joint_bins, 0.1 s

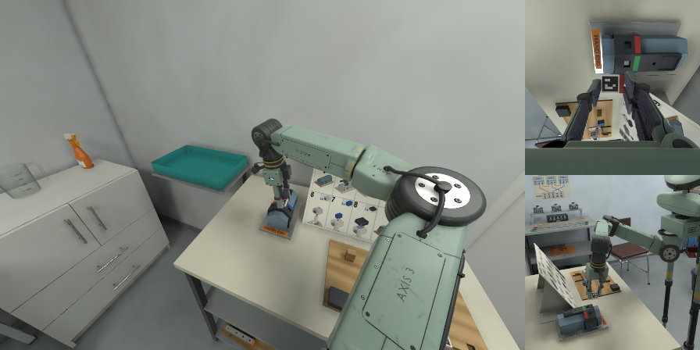R joints 29 113 -85 98 -76 100 -21, 712 145 958, 11 -20 -97, 99 0 11, 37. Torso joints 608. Base. Camera 239 33 1360, 79 31 -53, 37 -93 0

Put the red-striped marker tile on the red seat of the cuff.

106 129 115 105 129 138 123 0 128 128 128 128
